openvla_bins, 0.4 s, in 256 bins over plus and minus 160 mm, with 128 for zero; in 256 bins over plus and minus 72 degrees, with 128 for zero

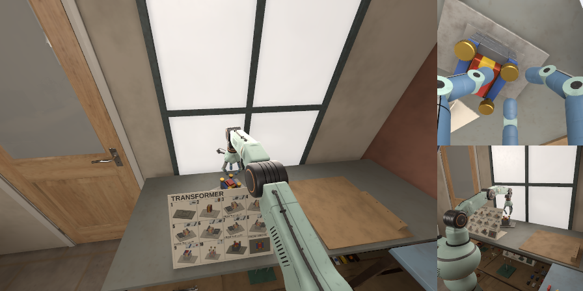R 77 155 874, 0 85 53, 86 -27 43, 42, tips 0 -30 146, 25 14 147, -25 14 146. Base. Camera 734, 0 -84 -53

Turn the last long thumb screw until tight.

129 113 109 128 128 128 107 128 127 128 129 128 128 127 128 128 128 128 128
